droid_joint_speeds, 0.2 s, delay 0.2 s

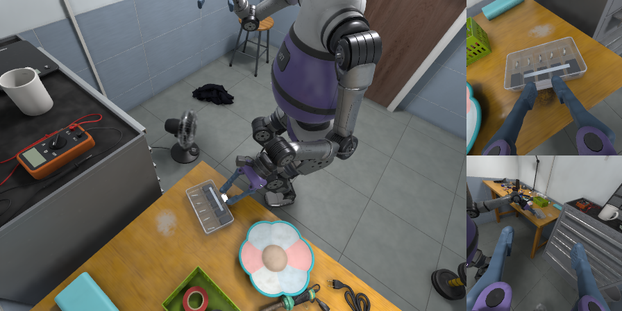R joints 33 30 -9 121 -83 79 -27, 429 -110 324, 12 95 -29, 99 -13 -1, 100. L joints -14 12 31 121 -163 62 3, 420 515 36, 72 30 -63, 39 -92 0, 27. Torso joints 185. Camera 504 870 726, -13 -59 -80, -99 10 9

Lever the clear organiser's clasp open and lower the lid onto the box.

[0.00, 0.00, 0.00, 0.00, 0.00, 0.00, 0.00, 0.00, 0.00, -0.01, 0.00, -0.01, 0.00, -0.02, 0.00, 0.75, 0.000]
